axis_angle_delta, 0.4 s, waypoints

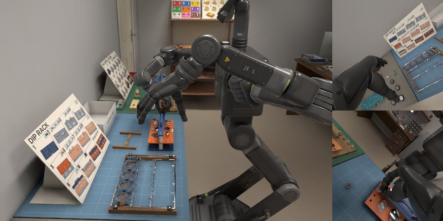R 340 -138 111, 0 0 -100, -96 -26 0, 10, tips 9 34 125, 29 55 125, 11 63 125, -10 42 62, -22 40 55. L 305 473 370, 0 0 -100, -100 0 0, 96, tips 15 12 123, 21 -106 124, 4 -106 125, -13 -107 122, -28 -104 102. Base. Camera 273 1121 687, 3 -91 -42, -100 -4 0

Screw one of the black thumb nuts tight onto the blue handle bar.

right position: 0.0 0.0 0.0; gripper: 0.0; thumb: 0.8 1.0 -0.2; index: -0.4 -0.3 -0.1; middle: -0.2 -0.8 -0.2; ring: 0.0 0.0 0.0; little: 0.0 0.0 -0.1
left position: 0.0 0.0 0.0
base: 0.0 0.0 0.0
